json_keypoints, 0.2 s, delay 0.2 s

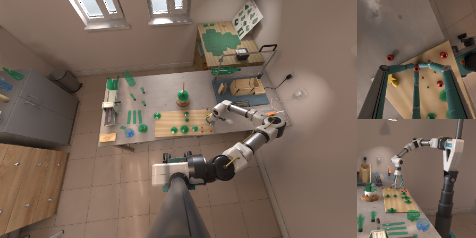R 432 -349 23, 0 0 -100, -53 85 0, 13, tips 0 -12 199, 12 6 199, -12 6 200. Base. Camera 42 -14 1154, 37 -2 -93, -7 -100 -1
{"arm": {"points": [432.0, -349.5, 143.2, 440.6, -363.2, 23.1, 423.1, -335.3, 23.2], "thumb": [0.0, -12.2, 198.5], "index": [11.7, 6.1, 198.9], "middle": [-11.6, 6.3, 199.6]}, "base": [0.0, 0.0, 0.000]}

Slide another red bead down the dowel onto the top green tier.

{"arm": {"points": [450.9, -332.8, 215.0, 456.1, -341.0, 95.0, 445.5, -324.0, 95.0], "thumb": [0.0, -4.2, 195.7], "index": [-1.9, 0.5, 193.9], "middle": [4.9, -2.9, 193.1]}, "base": [0.0, 0.1, 0.000]}
